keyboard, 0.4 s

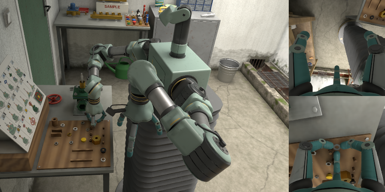R -194 968 1084, 0 100 0, 86 0 -51, 20, tips 0 -18 132, 16 9 133, -16 9 133. L 26 602 626, 0 100 0, -73 0 68, 142, tips 0 82 147, 71 -41 147, -71 -41 147. Base. Camera 967, 5 57 82, 100 -9 0

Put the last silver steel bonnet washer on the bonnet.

R> d1 x20 thumb 0 3 -1 index -3 -2 0 middle 3 -2 0
